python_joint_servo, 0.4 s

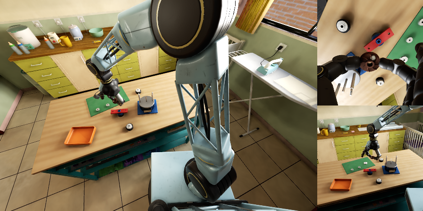R joints -30 23 20 104 -10 51 2, 498 466 213, 4 4 -100, 59 80 6, 33, tips 0 -30 158, 30 99 175, 0 26 160, -30 99 175. Torso joints 520. Camera 15 201 783, 61 -2 -79, -4 -100 0
arm.servo_j([-0.532, 0.399, 0.357, 1.823, -0.179, 0.890, 0.031])
arm.gripper.move(0.033)
arm.move_thumb(0.000, -0.030, 0.158)
arm.move_index(0.030, 0.099, 0.175)
arm.move_middle(0.000, 0.026, 0.160)
arm.move_ring(-0.030, 0.099, 0.175)
torso.move(0.520)

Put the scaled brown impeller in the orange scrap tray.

arm.servo_j([-0.647, 0.484, 0.407, 1.729, -0.230, 0.907, 0.019])
arm.gripper.move(0.018)
arm.move_thumb(0.000, -0.023, 0.155)
arm.move_middle(0.000, 0.016, 0.156)
